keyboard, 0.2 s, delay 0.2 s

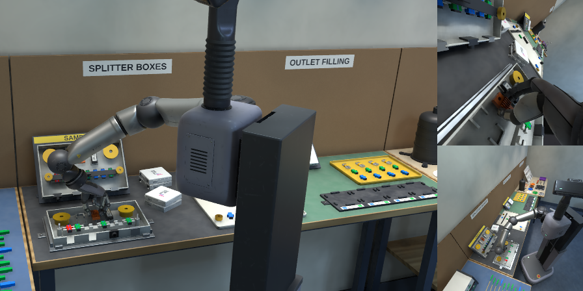R -318 825 1546, 1 100 -3, 92 0 39, 17, tips 12 24 104, 19 54 105, 5 54 105, -8 36 47. Base. Camera 857, 2 36 93, 100 -6 0

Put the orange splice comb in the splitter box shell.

> w1 x15
